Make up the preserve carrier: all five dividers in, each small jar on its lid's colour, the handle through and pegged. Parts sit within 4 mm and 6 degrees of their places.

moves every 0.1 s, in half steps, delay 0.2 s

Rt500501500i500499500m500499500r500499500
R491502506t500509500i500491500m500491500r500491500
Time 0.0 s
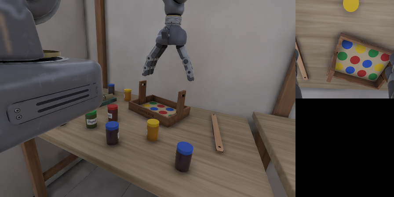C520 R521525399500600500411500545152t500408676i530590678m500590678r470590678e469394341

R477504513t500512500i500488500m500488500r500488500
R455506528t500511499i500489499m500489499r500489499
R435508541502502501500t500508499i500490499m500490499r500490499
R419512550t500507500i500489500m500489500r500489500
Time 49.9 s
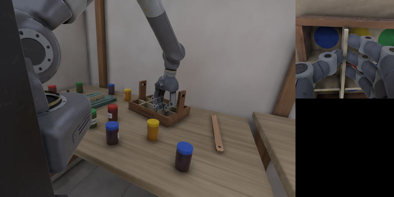C520 R524577429492600505428491568000t500487676i530510678m500510677r470510678e473439379

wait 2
R500502500t500512495i500493498m500494498r500492497
Rt500500501i500499500m500499500r500499500
Rt500498500i500501500m500501500r500501500
R500498500t500497500i500503500m500503500r500503500
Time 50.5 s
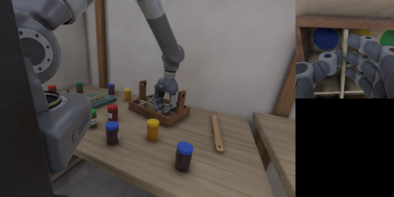C520 R524578429493600505427491568001t500487676i530511679m500511678r470510678e474440380

R500486500t500497499i500504499m500504499r500504499
R498466499t500496500i500506500m500505500r500505500
R490444501e474472485
R478432504500498500500i500503500e463466480
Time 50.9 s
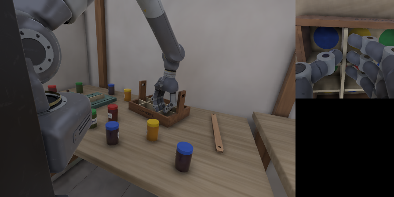C520 R524576429493600505427491568007t500483676i530514678m500514677r470514677e474439379

R451440513500496500500
R426460518500496500500r500501500
R409482521500496500500
R404498522497496501500
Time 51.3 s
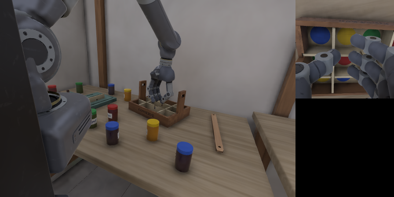C520 R516563430493600506426491567012t500481676i530518678m500517678r470516678e466432375

R401504523497494501500
R398506524500494500500
R398506524
R401506523500496500500
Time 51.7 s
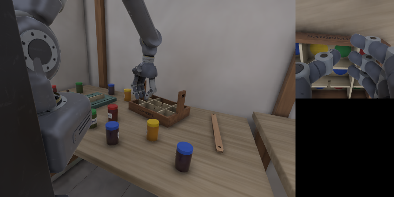C520 R494562436493600505424492564013t500481676i530518678m500517678r470517678e456428373

R401508523499496502500
R401508523502496501500e455500506
R399508522502494501500
R399506522500494500500
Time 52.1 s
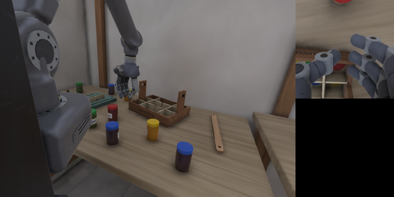C520 R474563440493600505422492562013t500481676i530518678m500517678r470517678e447426373

R401506523500496500500
R400506525500496500500
R401508523500496500500
R399508522500496500500
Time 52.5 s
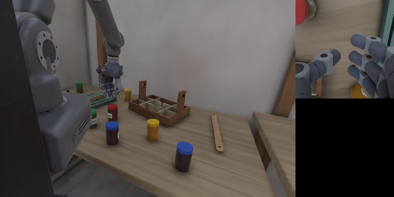C520 R449565446493600505420492559013t500481676i530518678m500517678r470517678e437427375

R401506523502496501500
R401508523502496501500
R404512522500496500500e452518514
R415514520500496500500e454520515
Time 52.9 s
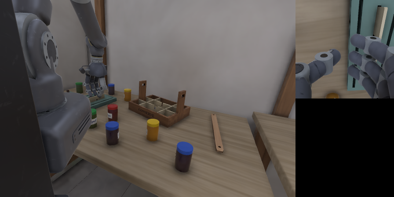C520 R430566451493600505418492557013t500481676i530518678m500517678r470517678e427429377

R438518514502496501500e470518513
R466520508
R486514503
hold
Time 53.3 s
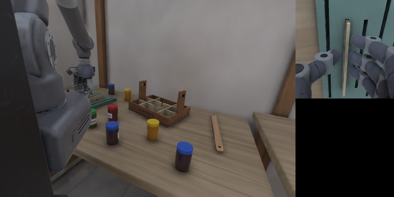C520 R410570455493600505416492554013t500481676i530518678m500517678r470517678e418433380

hold
hold
R503514499
R501528498
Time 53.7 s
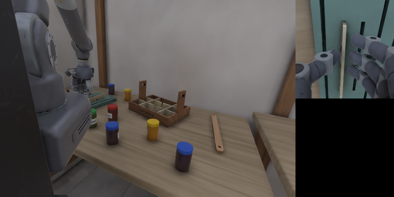C520 R409572455493600505416492554013t500481676i530518678m500517678r470517678e417434381

R501528498
R501518498
hold
R500502500
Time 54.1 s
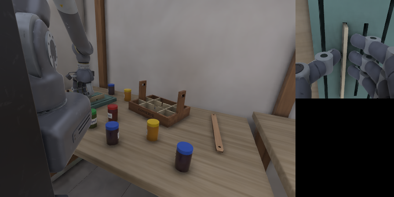C520 R410576455493600505416491554013t500481676i530518678m500517678r470517678e417436383

hold
hold
R498500499497498501500t500505500i500495500m500497501r500497501
R498502499t500506500m500496501r500496501
R500502500500500500500i500495500m500495500r500495500
